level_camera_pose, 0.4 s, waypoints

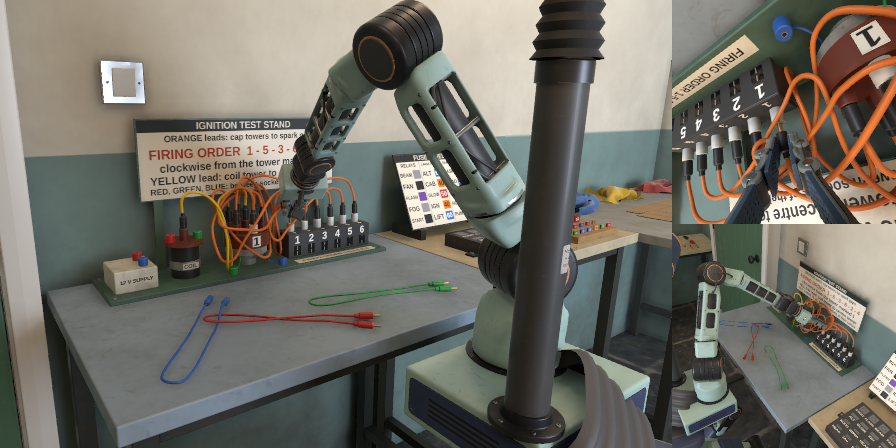R -103 257 1229, -23 55 80, -96 0 -27, 13. Base. Camera 387, 0 23 97, 100 -2 0
R474564557477555580404500473013 B500500500

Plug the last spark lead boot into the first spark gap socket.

R474564559478555580404500474000
